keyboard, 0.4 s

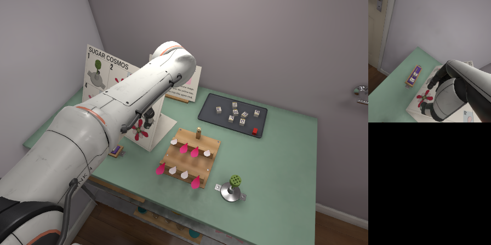R -156 559 454, -1 100 2, -91 -1 41, 26, tips 21 33 176, 21 99 178, 9 62 106, -14 58 94, -31 55 85. Base. Camera 1634, 0 78 62, 100 0 0

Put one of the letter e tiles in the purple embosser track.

> d87 r35 w22 e10 x1
